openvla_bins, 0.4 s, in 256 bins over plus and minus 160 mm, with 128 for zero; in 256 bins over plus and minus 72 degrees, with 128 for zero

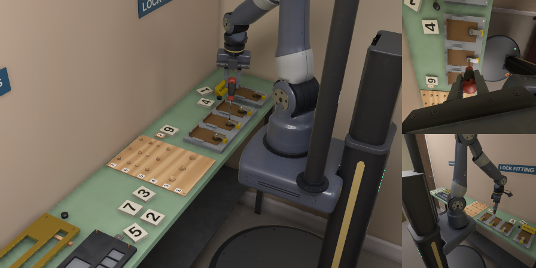R 107 -172 1723, -2 83 55, 99 9 -9, 26. Base. Camera 1008, 2 -82 -57

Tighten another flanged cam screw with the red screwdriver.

129 129 127 127 160 150 39 128 128 128
